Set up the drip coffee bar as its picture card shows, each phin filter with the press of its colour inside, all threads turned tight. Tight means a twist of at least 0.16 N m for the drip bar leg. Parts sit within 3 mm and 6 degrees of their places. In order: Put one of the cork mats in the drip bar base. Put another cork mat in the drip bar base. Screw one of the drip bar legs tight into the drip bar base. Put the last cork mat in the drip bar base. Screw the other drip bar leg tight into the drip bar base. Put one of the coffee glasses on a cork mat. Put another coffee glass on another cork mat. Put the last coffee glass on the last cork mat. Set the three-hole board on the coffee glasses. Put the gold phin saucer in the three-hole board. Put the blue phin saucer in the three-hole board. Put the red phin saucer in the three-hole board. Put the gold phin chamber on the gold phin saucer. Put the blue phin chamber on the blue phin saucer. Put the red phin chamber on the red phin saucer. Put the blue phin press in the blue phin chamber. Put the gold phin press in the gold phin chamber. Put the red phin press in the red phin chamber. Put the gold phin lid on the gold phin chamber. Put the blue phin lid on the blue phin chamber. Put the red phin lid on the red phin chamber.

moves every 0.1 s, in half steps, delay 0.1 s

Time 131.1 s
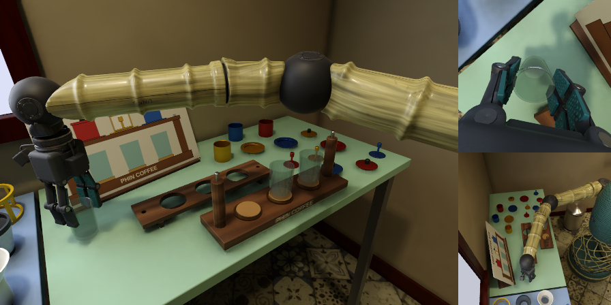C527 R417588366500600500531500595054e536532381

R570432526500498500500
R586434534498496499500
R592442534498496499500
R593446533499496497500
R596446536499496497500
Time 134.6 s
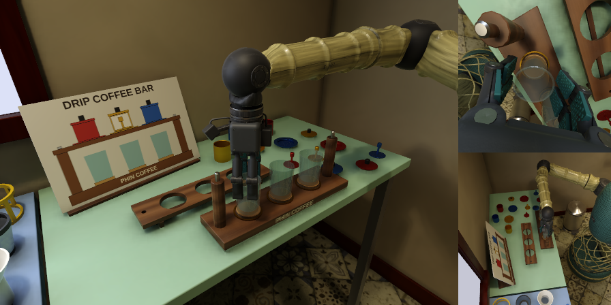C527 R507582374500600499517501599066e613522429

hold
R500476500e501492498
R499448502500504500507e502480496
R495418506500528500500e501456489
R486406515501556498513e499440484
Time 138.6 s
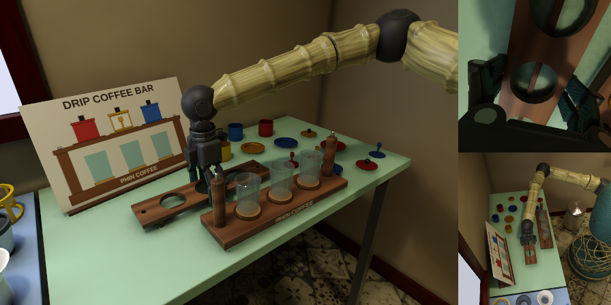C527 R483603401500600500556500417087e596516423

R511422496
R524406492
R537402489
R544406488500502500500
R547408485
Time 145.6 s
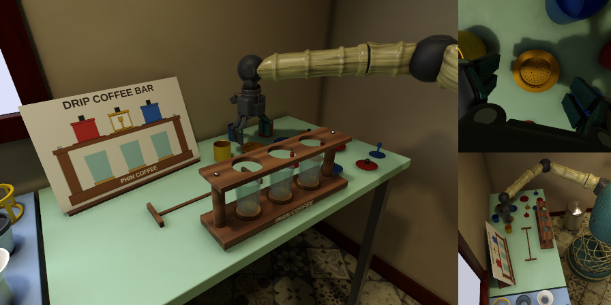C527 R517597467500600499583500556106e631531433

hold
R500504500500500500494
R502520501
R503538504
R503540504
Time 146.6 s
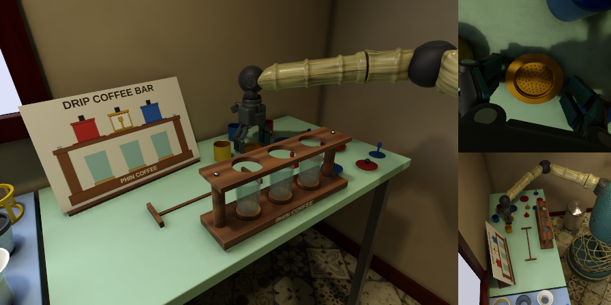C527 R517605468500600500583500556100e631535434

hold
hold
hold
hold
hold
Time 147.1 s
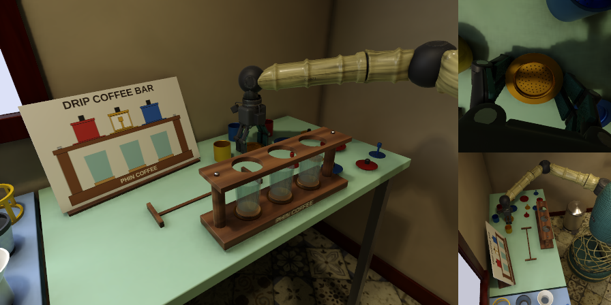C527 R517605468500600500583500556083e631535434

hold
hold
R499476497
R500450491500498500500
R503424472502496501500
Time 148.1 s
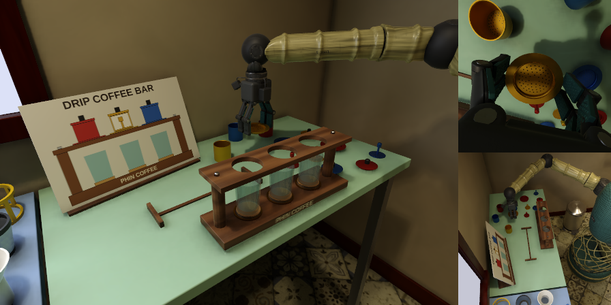C527 R519579453499600500579500561083e637523432

R510418425498490499500
R511422423498490499500
R511428419499488497500
R510436411499488497500
R512448403498488499500
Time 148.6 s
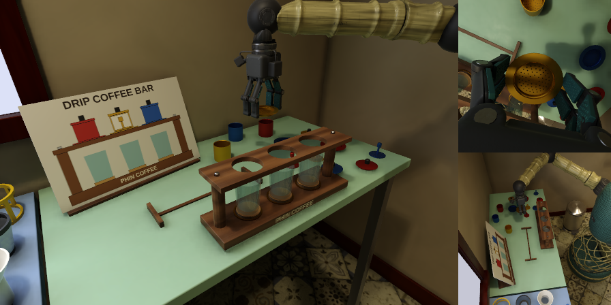C527 R522559433500600500572500569083e641512430

R512462399498490499500
R514480395498490499500
R514498391498490499500e499492497
R514510391498492499500e496498500
R513520397498492499500
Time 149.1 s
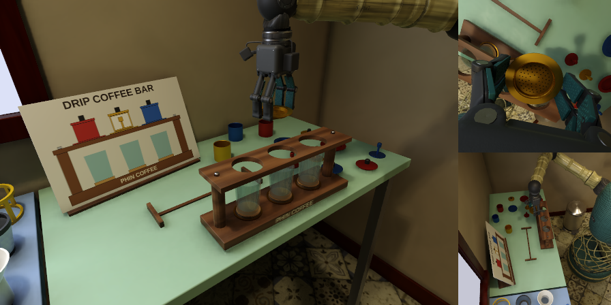C527 R526553405500600501566500575083e643506427

R510530411498494499500
R508538430498496499500
R504538460
R503532486497498501500
R501518498
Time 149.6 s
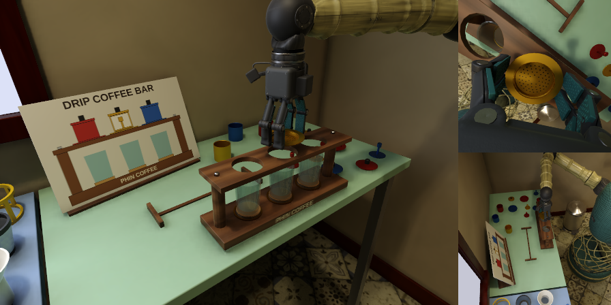C527 R528561387500600500563500578083e641506428

R500506500
hold
hold
R497512501
R496524500
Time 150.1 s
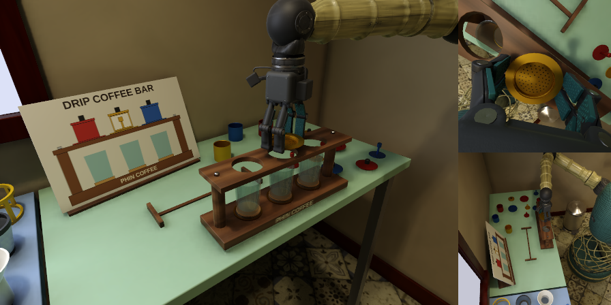C527 R528563387500600500562501578083e641508428

R495524497
R497518496
R501512498
R500510500500500500511
R499506502
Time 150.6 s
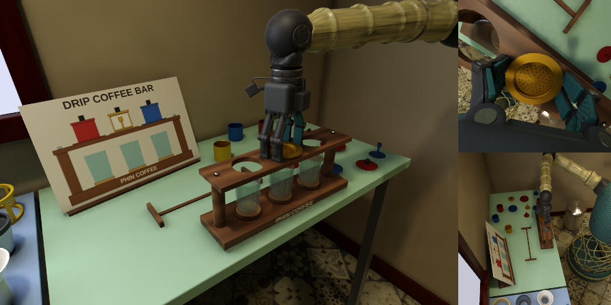C527 R527568387500600500562501578083e640510429

hold
hold
hold
hold
R501478503
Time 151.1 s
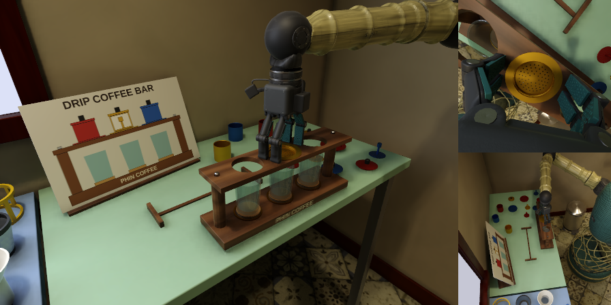C527 R527569387500600500562500578094e640510429

R503458513500502500500
R510452543500504500500
R517460573500506500503
R522470596500506500500e544510502
R524480605500508500504e541516502
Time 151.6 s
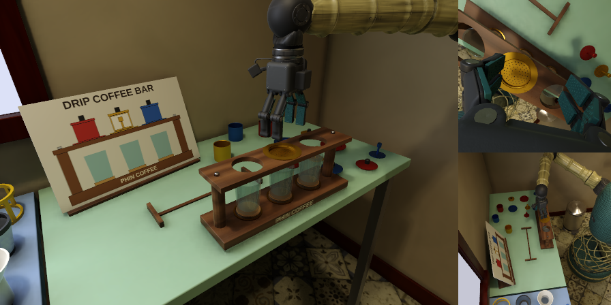C527 R529560396500600500564501577095e645507428

R524488605501508498500e537518502
R524496605501510498503e533514501
R524508605503510499500e530516502
R522520605502510501500
R522534600502512501500
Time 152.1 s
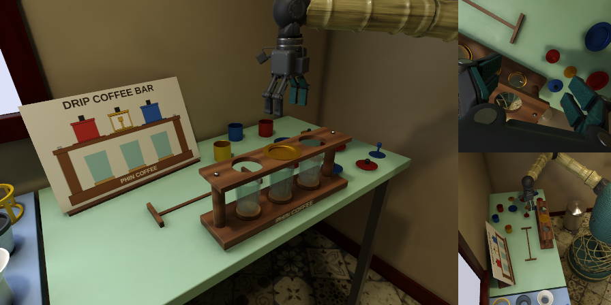C527 R537558428500600499571501571102e655512429

R521544597503512499503
R521554593503510499500
R518560589502510501500
R518566585502510501500
R517570582502510501500
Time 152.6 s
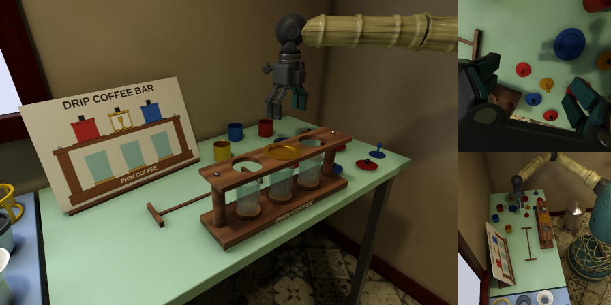C527 R543571453500600499578501563105e660519430

R517570582503510499500
R517572580503508499500e496536507
R512570566502506501500e496538507
R511566550e499536506
R505552527502502501500e498522504
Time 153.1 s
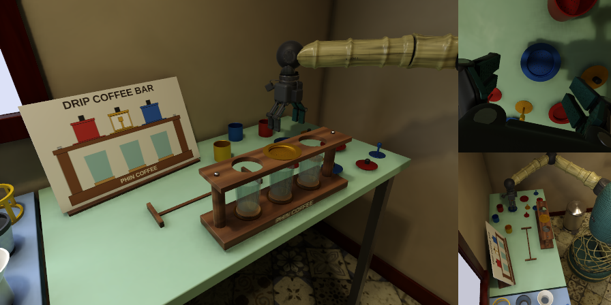C527 R548590474500600499582501557105e660529432

R501536507e499512502
R497518496e499508502
hold
hold
hold
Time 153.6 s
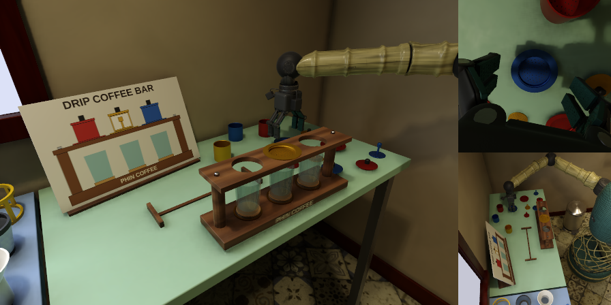C527 R548597476500600500583501557105e660532432

R500522500500500500494
R500542500
R500542500
R498526499
R499510497
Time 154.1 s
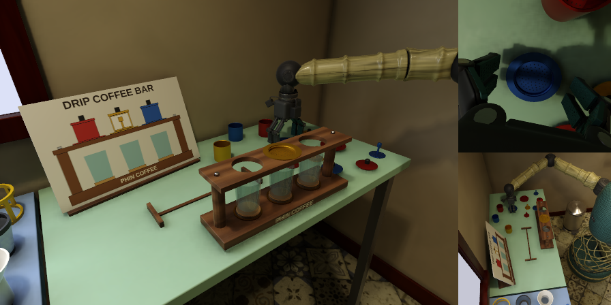C527 R548604476500600499583501557105e659535433

hold
hold
R498500499500500500480
hold
hold
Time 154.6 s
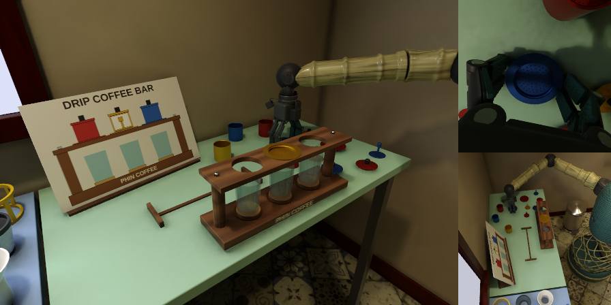C527 R548605476500600500582501557083e659535433

hold
hold
hold
R499476497
R499452493500496500500
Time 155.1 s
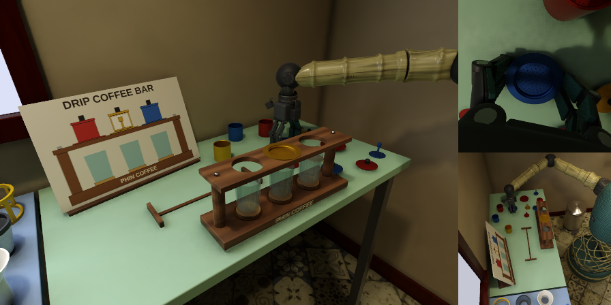C527 R548605476500600499582501557083e659535433

R501426476500490500500
R502416456501484498500
R501412445501480498500
R500414437498476499500e515472492
R499416435498472499500
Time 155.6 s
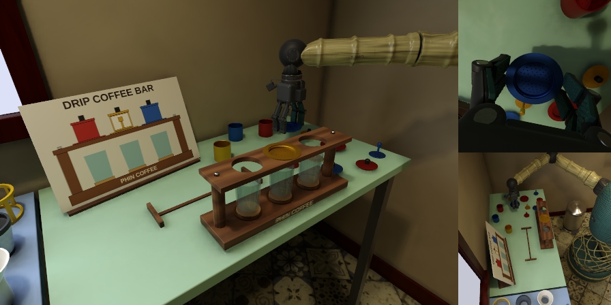C527 R548584466500600501574500567083e662527431

R499418435498470499500
R501418431498468499500
R500420428498468499500
R500426424498466499500
R499436417498466499500
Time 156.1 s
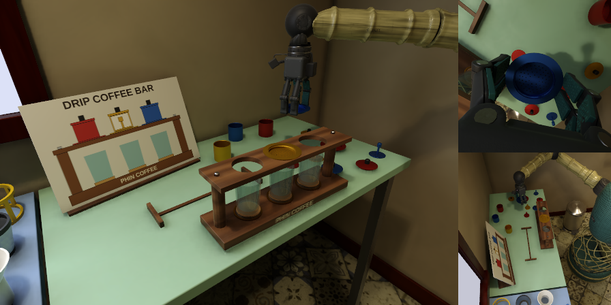C527 R548565450499600500555500584083e666519429

R498446410498468499500
R499458402498468499500e497486496
R499478397498468499500
R500498395498470499500
R499512397498474499500
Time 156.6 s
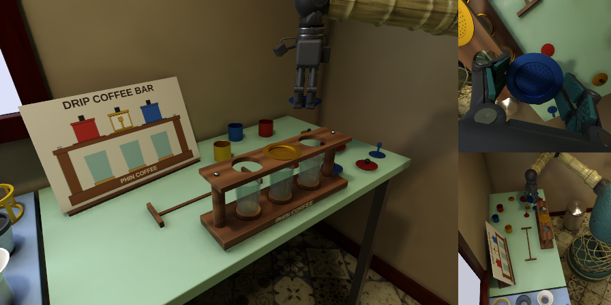C527 R548552423500600501525500597083e667513427

R499520399498478499500
R500532415498482499500
R500540437498486499500
R499538466
R500530487497498501500
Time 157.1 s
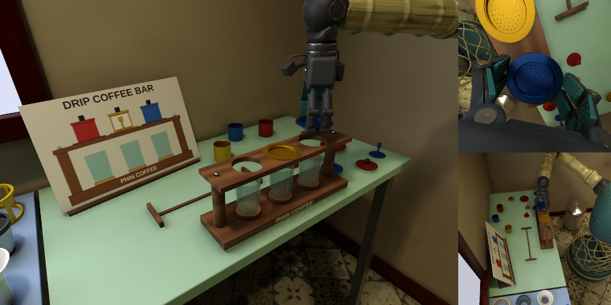C527 R548559401500600501508499600083e664513427

R499518497
hold
hold
hold
R499510497
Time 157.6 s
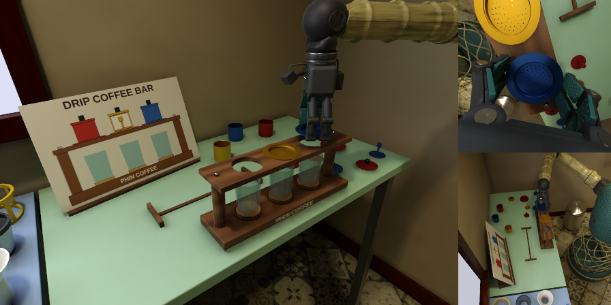C527 R548563400500600500507500600083e664515428

R499522497
R498524499e497518505
R498518499
R499514497
R501510498500500500511
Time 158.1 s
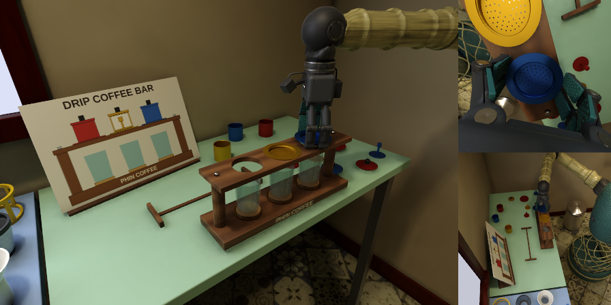C527 R548567400500600500507500600083e664517429

R500506500
hold
R498500499
hold
hold
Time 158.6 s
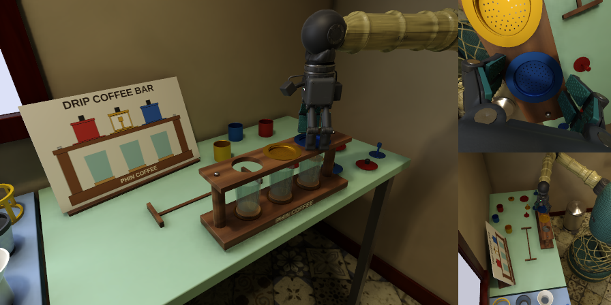C527 R548569400500600500507500600094e664518429

hold
R503478504500502500500
R507456512500506500503
R522448537500514500500
R539458566501524498500
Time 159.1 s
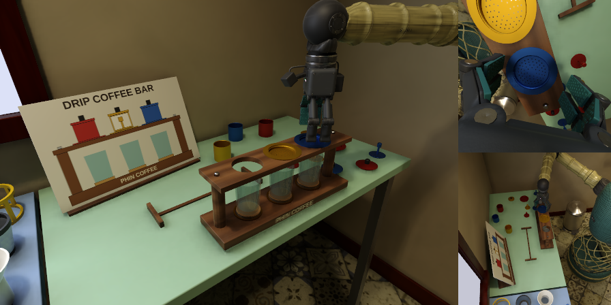C527 R548564401500600500509500600096e665516428

R551470586500532500500
R556478590500538500503
R557492593501542498500e560518487
R556506594501544498503e553522488
R555524592501548498500e550526489
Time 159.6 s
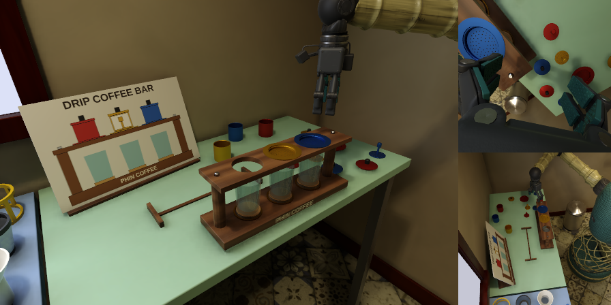C527 R563557426500600499543501590102e680517424

R551538586503548499500
R549554582503550499500
R544564578503548499500
R544572573503546499500
R542574570502544501503
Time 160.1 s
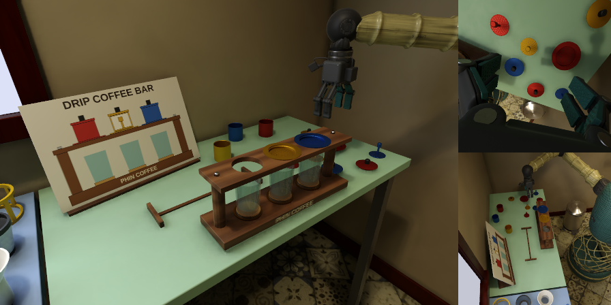C527 R577570449500600499578501563103e692524421

R541578567500542500500
R538578563503538499500
R532576553503530499500e514532498
R523568540502520501500
R514556522502512501500
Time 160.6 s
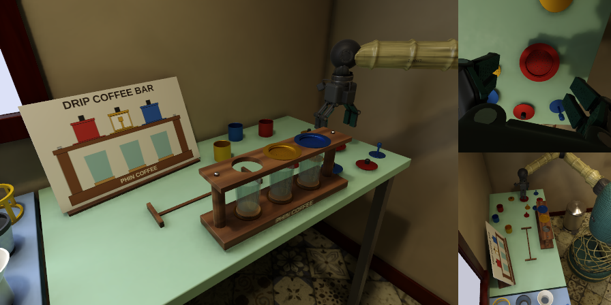C527 R587590465500600499594501533106e698532420

R504536506
R499518497
hold
hold
hold
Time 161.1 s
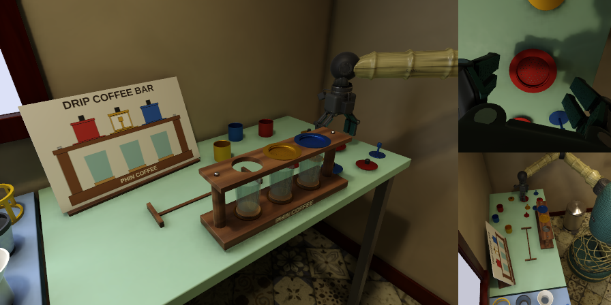C527 R588597467499600500596501530106e699535420

R498498499
hold
R498498499
hold
R498498499
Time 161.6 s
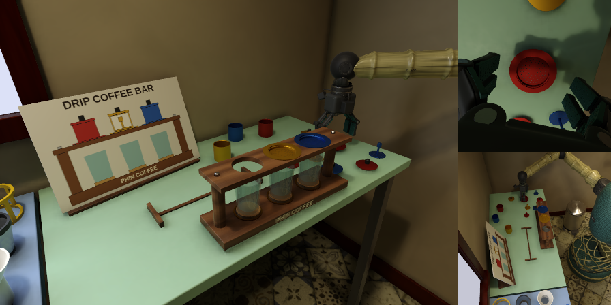C527 R588597467499600500595501530106e699535420

R498498499
hold
R498502499500500500493
R496520498
R496538498
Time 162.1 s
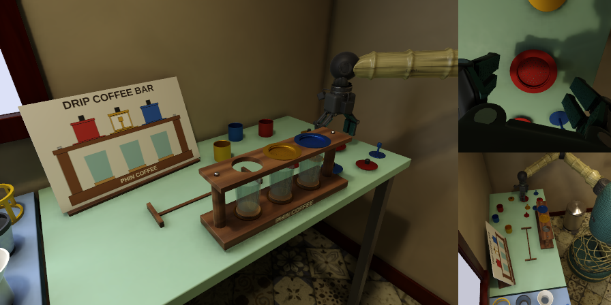C527 R588598467499600500595501530103e699535420

R496538498
R499526497
R499512497
hold
hold
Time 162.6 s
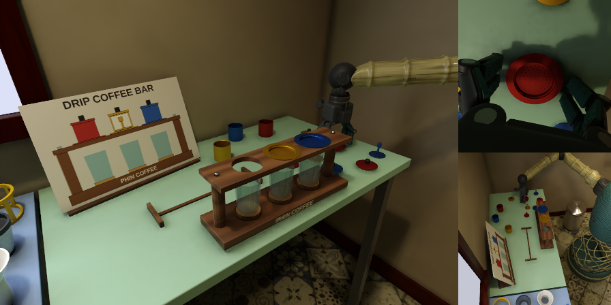C527 R588605467499600500595501530099e698537421

R500498500500500500480
hold
hold
hold
hold
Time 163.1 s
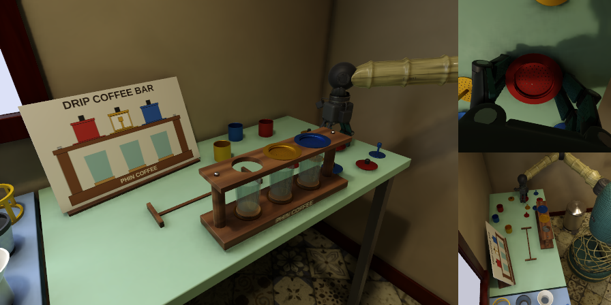C527 R588605467499600500595501530083e698537421

hold
R496476496
R489452490500496500500
R467436472500488500500
R442434454501482498500e464476514
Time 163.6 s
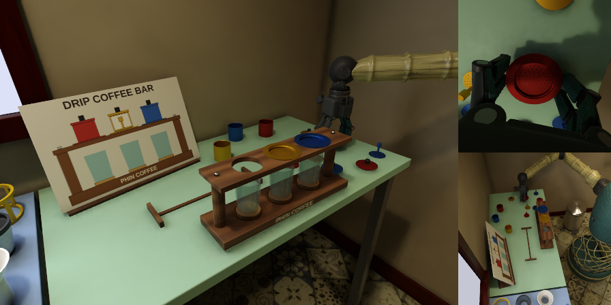C527 R586598466499600500595501532083e698535421

R427438444501478498500e451476518
R423444440498476499500e446478520
R424448438498474499500
R423450440500470500500
R421448439499468502500
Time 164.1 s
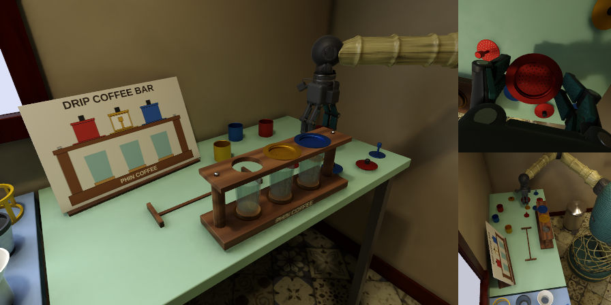C527 R567583450500600500585500552083e685529425

R422448437497466501500
R422448437498466499500
R424448438500464500500
R424448438500464500500e427474508
R424448438499464502500e423478507
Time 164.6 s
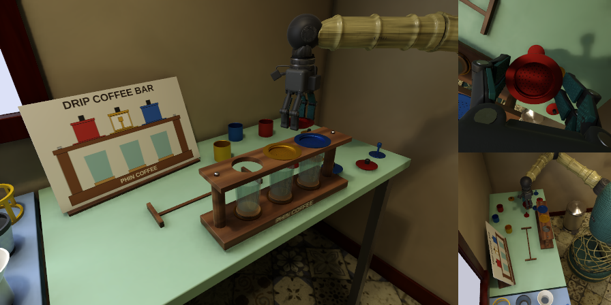C527 R546569434500600500564500577083e667519429

R421452439499464502500
R423452435500464500500
R424452432500464500500
R427458426500464500500
R432466420499466502500
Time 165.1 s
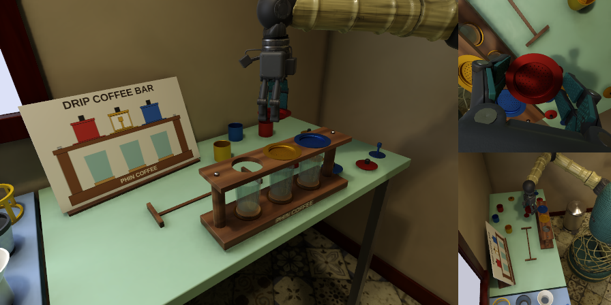C527 R525556416500600500535500594083e645511429

R437472415499468502500e426484492
R448484407500470500500e430490492
R456498400500472500500
R466512396497474501500
R475520396497476501500
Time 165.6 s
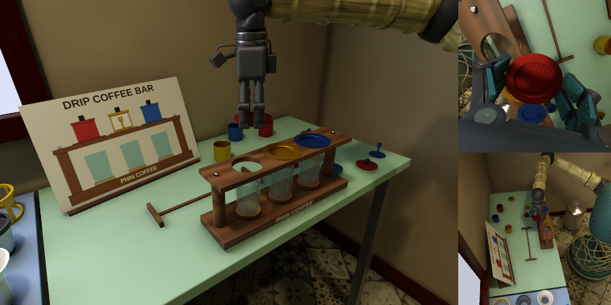C527 R510552391500600501506499600083e625506427

R483530412499480502500
R487540431500486500500
R492540462498492499500
R496532489
R502516501
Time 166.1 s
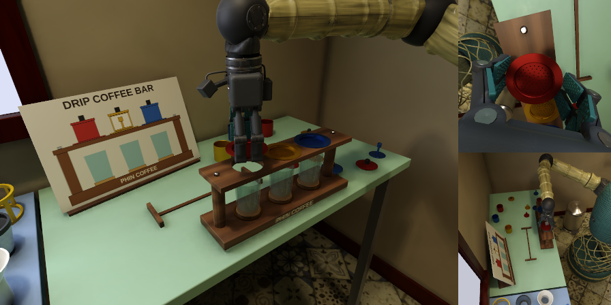C527 R506561374500600500492500600083e614507425

hold
hold
hold
R500500500
hold
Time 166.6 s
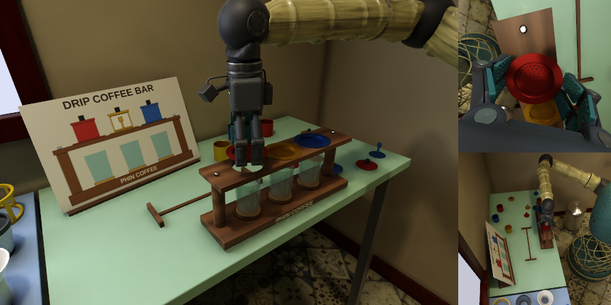C527 R506562374500600500492500600083e614509426

R501500498
R503502499
hold
R500500500
hold
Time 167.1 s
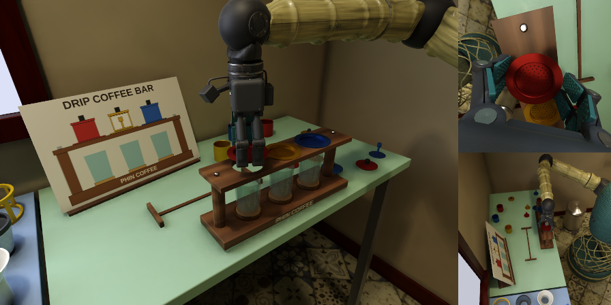C527 R507562374500600500492500600083e615509426

hold
R498512499
R498526499
R498526499
R500518500
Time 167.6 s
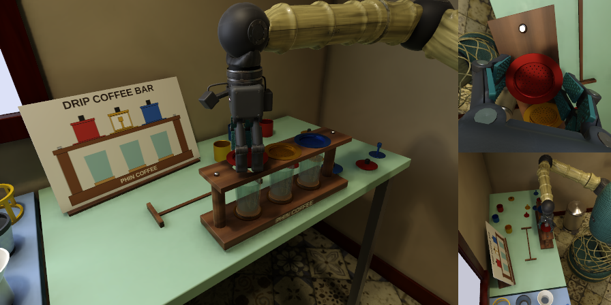C527 R506566374500600500492500600083e614510426

R501512498
R501510498500500500511
R500506500
hold
hold
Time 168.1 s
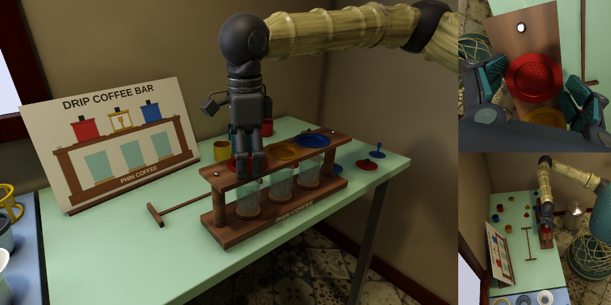C527 R506569374500600500492500600094e614512426

hold
hold
R499478502500502500500
R497458510500504500497
R491450540500508500500
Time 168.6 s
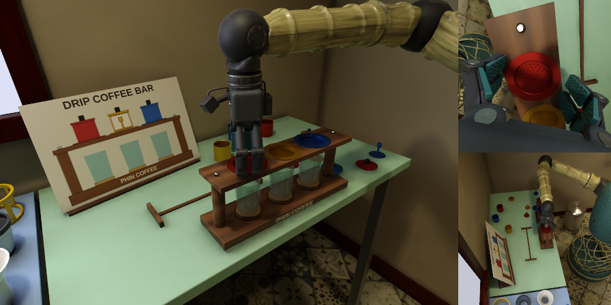C527 R506566374500600499493501600094e614511426

R486458573500514500494
R483470594500520500500e516500503
R480478599500524500490e512504504
R478486603502526501500e505504503
R478496603503528499488
